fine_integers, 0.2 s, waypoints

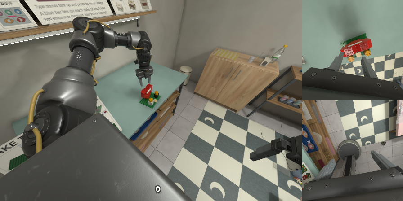R 345 -156 350, 0 0 -100, 0 -100 0, 110. L 545 486 182, 6 2 -100, 92 -39 5, 54. Base. Head 40 47. Camera 110 73 644, 52 43 -74, 64 -77 1
34533,-15554,35025,-31407,-5,-50,11000,54498,48563,18234,26047,17203,926,5363,0,0,0,6980,8194

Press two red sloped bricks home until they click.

34636,-15358,34977,-31432,-9,-35,11000,53140,48479,17436,29142,11058,1977,4967,8,0,2,6975,8190
